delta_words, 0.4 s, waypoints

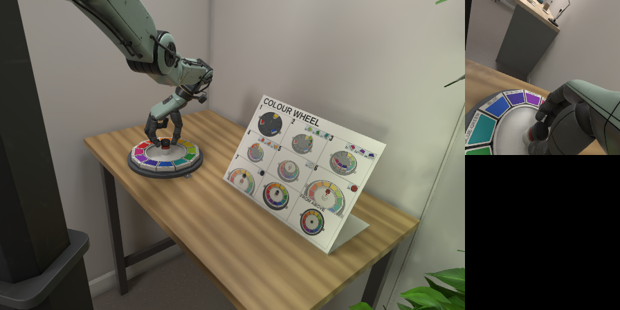R -203 541 1093, 0 100 0, -96 0 -29, 37, tips 20 28 149, 31 84 150, 8 84 150, -13 49 80. Base. Camera 615, 2 47 88, 100 -5 0

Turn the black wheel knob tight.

R down 1 cw 12 close 25t499504500i500490500m500491500r500500499 B500500500
